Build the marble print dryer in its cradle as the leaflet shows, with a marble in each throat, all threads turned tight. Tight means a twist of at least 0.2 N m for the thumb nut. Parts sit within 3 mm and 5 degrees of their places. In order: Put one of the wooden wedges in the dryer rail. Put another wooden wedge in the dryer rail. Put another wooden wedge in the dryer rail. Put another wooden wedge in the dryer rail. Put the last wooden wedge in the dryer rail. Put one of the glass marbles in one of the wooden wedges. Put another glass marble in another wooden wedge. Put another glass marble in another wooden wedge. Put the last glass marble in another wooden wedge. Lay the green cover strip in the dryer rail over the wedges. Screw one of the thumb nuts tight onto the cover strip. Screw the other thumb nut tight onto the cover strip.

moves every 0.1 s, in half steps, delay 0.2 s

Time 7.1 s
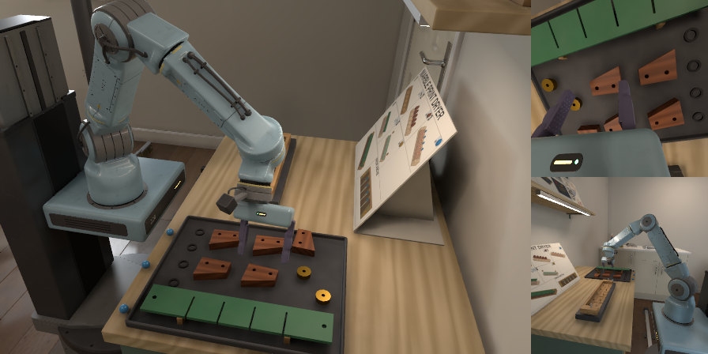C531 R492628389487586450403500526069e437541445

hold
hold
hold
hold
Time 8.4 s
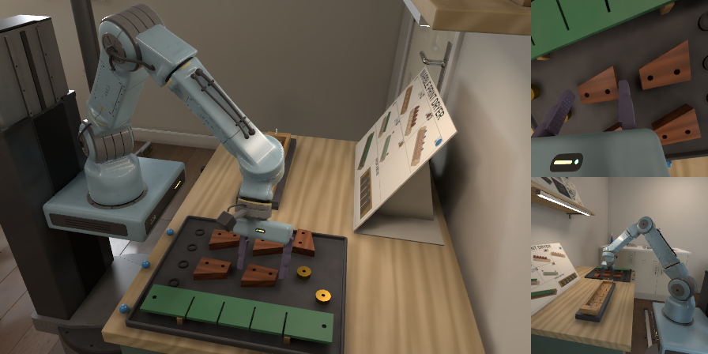C531 R492637389485586451404500529069e441544442

hold
hold
R500500500500500500481
hold
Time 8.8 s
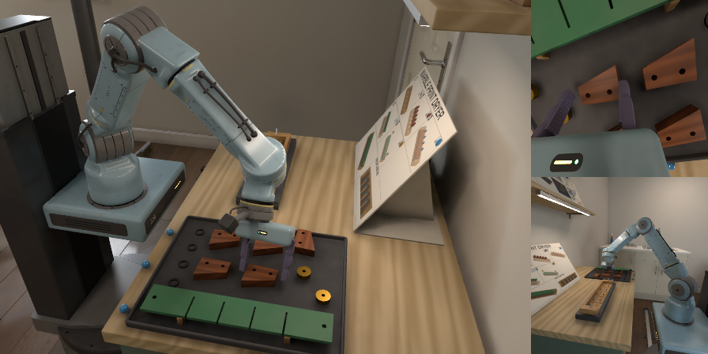C531 R492638389485586451404500529069e441545442

hold
hold
hold
hold
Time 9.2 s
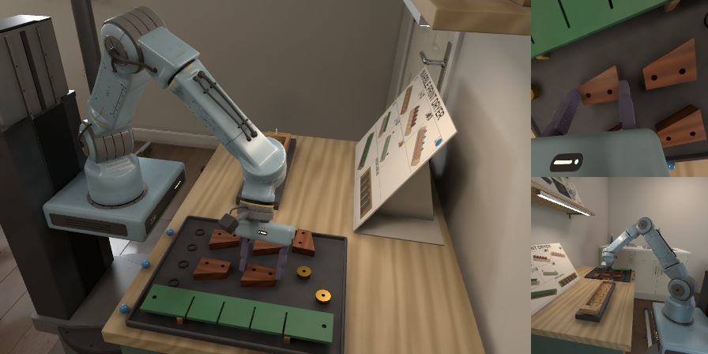C531 R492638389485586451404500529058e441545442

R500490500500500500490
R500478500
R500458500
R498440501
R499434510e476476518
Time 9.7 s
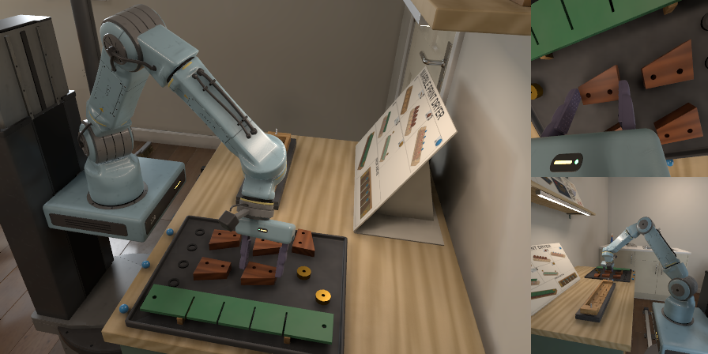C531 R492634389485586451404500529058e439543444

R500438522
R500456545500498500500
R502474570
R502490593500496500500
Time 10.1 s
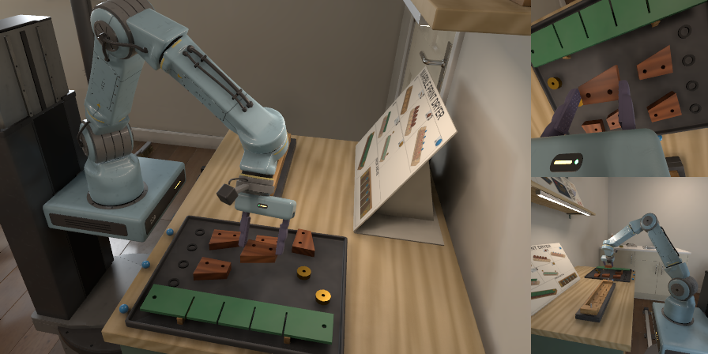C531 R492621392485586451404500529058e435537450

R500498609501496502500
R500500616501496502500
R502500619500496500500
R501500618500496500500
